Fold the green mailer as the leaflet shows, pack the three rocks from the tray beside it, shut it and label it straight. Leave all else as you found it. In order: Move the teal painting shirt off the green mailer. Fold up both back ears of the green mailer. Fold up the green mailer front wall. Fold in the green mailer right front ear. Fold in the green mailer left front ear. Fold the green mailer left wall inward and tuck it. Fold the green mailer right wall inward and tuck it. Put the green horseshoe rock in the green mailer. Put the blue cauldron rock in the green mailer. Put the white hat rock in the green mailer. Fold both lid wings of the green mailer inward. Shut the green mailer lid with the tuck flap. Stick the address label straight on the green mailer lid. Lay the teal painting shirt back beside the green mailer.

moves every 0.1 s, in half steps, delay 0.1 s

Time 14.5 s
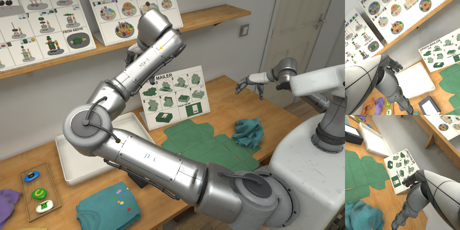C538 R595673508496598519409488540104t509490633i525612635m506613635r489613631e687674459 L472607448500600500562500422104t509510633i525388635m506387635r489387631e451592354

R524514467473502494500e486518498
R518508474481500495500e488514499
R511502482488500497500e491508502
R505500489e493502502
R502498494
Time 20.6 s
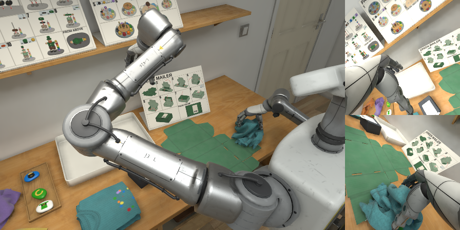C538 R601718500500600500407500537098t509490633i524604636m506606635r489607631e685696437 L472607448500600500562500422104t509510633i525388635m506387635r489387631e451592354

Rt501505500i500497500m500495500r500494500
Rt501504500i500497500m500495500r500495500
Rt501504500i500497500m500495500r500494500
Rt501505500i500497500m500495500r500494500
Ri500497500m500495500r500495500
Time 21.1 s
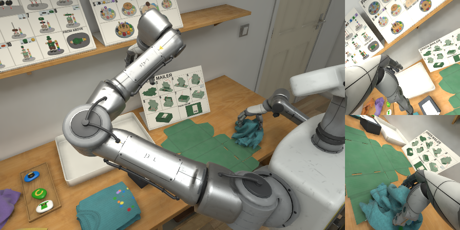C538 R601718500500600500407500537084t510498634i524598636m506598635r489599631e685696437 L472607448500600500562500422104t509510633i525388635m506387635r489387631e451592354

Rt501504500i500497500m500495500r500495500
Rt501504500i500496500m500495500r500495500
Rt501505500m500495500r500495500
Rt501505500i500496500m500495500r500495500
Rt501505500i501496500m500495500r500495500
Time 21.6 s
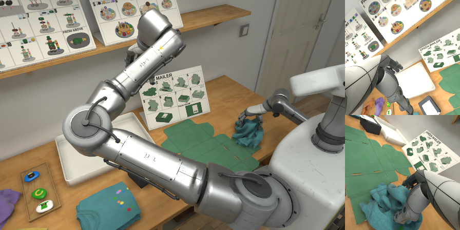C538 R601718500500600500407500537071t511505634i524593636m506590635r489590631e685696437 L472607448500600500562500422104t509510633i525388635m506387635r489387631e451592354

Rt501505500m500495500r500495500
Rt501505500i500496500m500495500r500495500
Rt501505500i500495500m500495500r500495500
Rt501505500m500495500r500495500
Rt501505500i500495500m500495500r500495500
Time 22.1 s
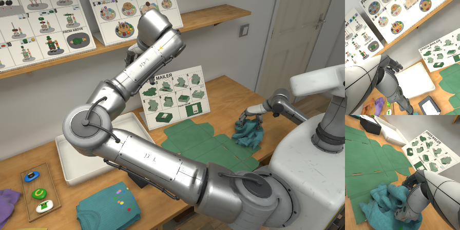C538 R601718500500600500407500537056t512512634i525587636m506583635r489583631e685696437 L472607448500600500562500422104t509510633i525388635m506387635r489387631e451592354

Rt501505500i500495500m500495500r500495500
Rt501504500i500494500m500495500r499495500
Rt501504501i500494500m500495500r499495500
Rt501504501i500494500m500495500r500495500
Rt501505500i500494500m500495500r500495500
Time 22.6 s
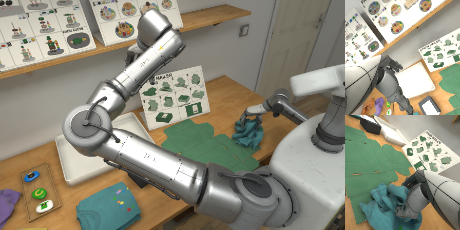C538 R601718500500600500407500537041t513519634i525579636m506575635r488575631e685696437 L472607448500600500562500422104t509510633i525388635m506387635r489387631e451592354

Rt501506500i500494500m500495500r500495500
Rt501506500i500494500m500495500r500495500
Rt501506500i500493500m500495500r500495500
Rt501506500i500493500m500494500r500495500
Rt501506500i500493500m500494500r500495500
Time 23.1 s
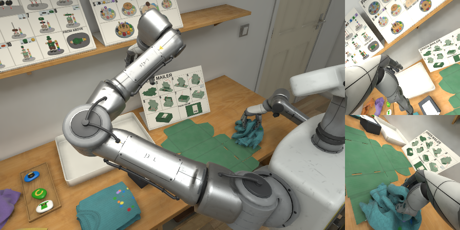C538 R601718500500600500407500537025t515527635i525569636m506567636r489567631e685696437 L472607448500600500562500422104t509510633i525388635m506387635r489387631e451592354

Rt501506500i500493500m500494500r500495500
Rt501506500i500493500m500494500r500495500
Rt501506499i500492499m500494499r500495500
Rt501506500i500492499m500494499r500494500
Rt501506500i499492499m500494499r500494500
